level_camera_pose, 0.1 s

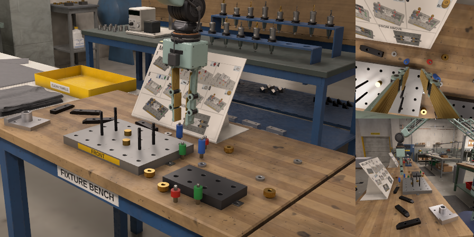R 22 477 1452, -2 100 0, 74 1 -67, 42. Camera 1436, 0 32 95, 100 -1 0
R505619613498600500574501433042

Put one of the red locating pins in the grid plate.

R517621611500600500574500433042
